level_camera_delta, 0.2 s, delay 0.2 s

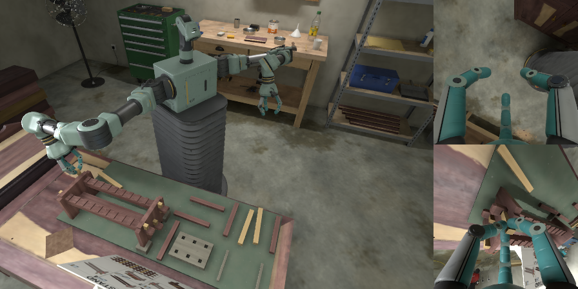R -589 783 692, 32 94 -14, 88 -35 -33, 5, tips 0 -6 145, 11 5 146, -12 5 146. L 289 696 1045, 14 97 -22, -81 -2 -59, 59, tips 0 37 146, 33 -19 147, -33 -19 147. Base. Camera 969, 2 67 74, 100 -3 0

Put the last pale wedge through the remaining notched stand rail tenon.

R500506500500500500495t500503498i488496493m513496494 L500500500500500500501t500500500i500500500m500500500 B500500500
